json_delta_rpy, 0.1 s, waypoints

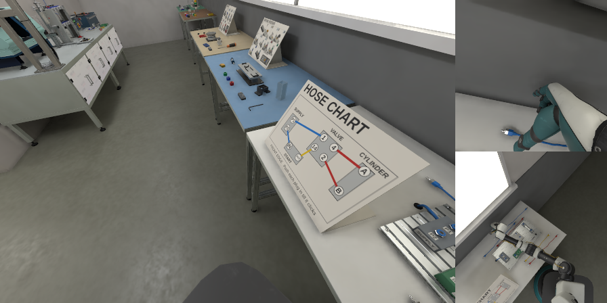R 729 -454 121, 28 26 -92, 72 -69 2, 72, tips 15 -12 123, 15 106 124, 6 43 75, -10 40 66, -21 39 60. Base. Head 43 41. Camera 109 54 557, 47 51 -72, 68 -73 -8

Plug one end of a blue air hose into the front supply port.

{"arm": {"position": {"x": -0.4, "y": -0.8, "z": -0.1}, "rotation": {"roll": -0.1, "pitch": -0.3, "yaw": -0.1}, "grip": 0.74, "thumb": {"thumb_x": -0.2, "thumb_y": 0.3, "thumb_z": 0.1}, "index": {"index_x": 0.9, "index_y": 0.1, "index_z": 0.4}, "middle": {"middle_x": 0.0, "middle_y": 0.0, "middle_z": -0.1}, "ring": {"ring_x": -0.2, "ring_y": -0.7, "ring_z": -0.5}, "little": {"little_x": -0.4, "little_y": -0.9, "little_z": 0.5}}, "base": {"forward": 1.4, "left": 25.4, "turn_left": 7.1}, "head": {"pan": -0.5, "tilt": 0.1}}
